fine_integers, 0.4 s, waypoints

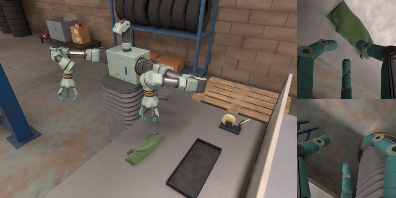R 432 -221 139, 27 0 -96, -96 0 -27, 70, tips 0 -43 147, 38 22 147, -37 21 147. L 316 417 180, 3 5 -100, 22 97 6, 40, tips 0 28 146, 24 -14 147, -24 -14 147. Base. Camera 1004 918 854, -67 -50 -54, -59 81 -1
43191,-22148,13890,-20751,20741,-2803,6999,0,-4275,14661,3756,2157,14686,-3716,2148,14683,31650,41677,18026,3478,30960,842,4017,0,2838,14628,2427,-1388,14664,-2414,-1401,14665,0,0,0

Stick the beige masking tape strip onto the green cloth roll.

43191,-22148,13890,-20798,20786,-2745,7014,0,-4285,14658,3770,2154,14679,-3731,2146,14676,21963,53173,18026,-8861,30266,1070,4035,0,2846,14626,2431,-1402,14659,-2435,-1355,14658,3,21,-6
